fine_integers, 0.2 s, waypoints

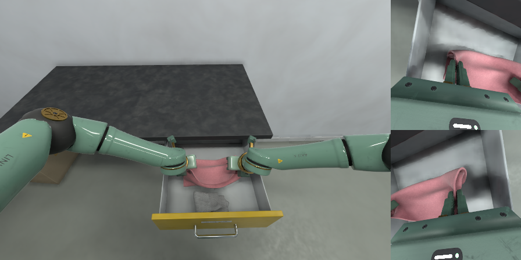R 485 -158 752, 42 14 -90, 2 -99 -14, 9. L 491 42 752, 44 -12 -89, 4 -99 16, 6. Base. Head 0 49. Camera 147 0 1365, 66 0 -75, 0 -100 0
48536,-15796,75172,-29282,206,-6385,856,49065,4153,75177,29212,1136,6679,555,0,0,0,20,8516

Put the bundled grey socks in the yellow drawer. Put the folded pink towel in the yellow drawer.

49338,-15800,72359,-29242,176,-6457,518,49957,4267,72325,29188,1149,6732,314,-13,-7,0,30,8520
